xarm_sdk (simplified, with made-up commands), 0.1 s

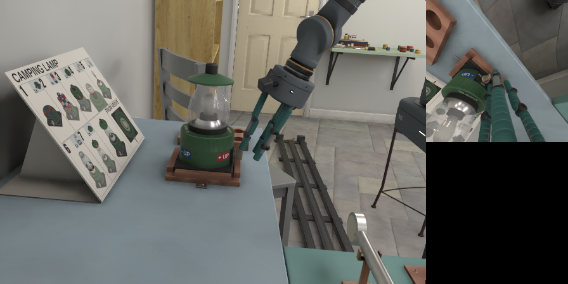R 524 78 69, 38 -1 -93, -93 0 -38, 34. Camera 590 985 406, 3 -94 -34, -100 -6 7
arm.set_servo_cartesian([524.4, 78.4, 68.5, -157.7, -0.3, -89.9])
arm.set_gripper_position(227)

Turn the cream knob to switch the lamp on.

arm.set_servo_cartesian([525.1, 78.3, 65.6, -157.8, -0.3, -89.9])
